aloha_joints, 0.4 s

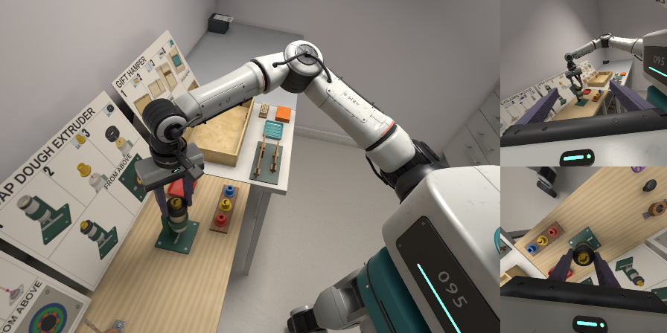R joints -60 136 53 79 -66 80 -88, 534 -329 148, 0 0 -100, 91 41 0, 50. L joints 11 61 8 136 129 -49 138, 347 101 348, 22 -97 -7, -97 -21 -10, 128. Torso joints 367. Base. Camera 497 73 721, -21 -65 -73, -98 19 12
[0.198, 1.066, 0.141, 2.372, 2.244, -0.855, 2.404, 1.00, -1.042, 2.380, 0.924, 1.380, -1.149, 1.401, -1.533, 0.39, 0.367, 0.000, 0.000, 0.000]

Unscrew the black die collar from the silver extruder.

[0.195, 1.065, 0.143, 2.373, 2.244, -0.855, 2.402, 1.00, -1.050, 2.378, 0.939, 1.378, -1.157, 1.408, -2.391, 0.32, 0.367, 0.000, 0.000, 0.000]
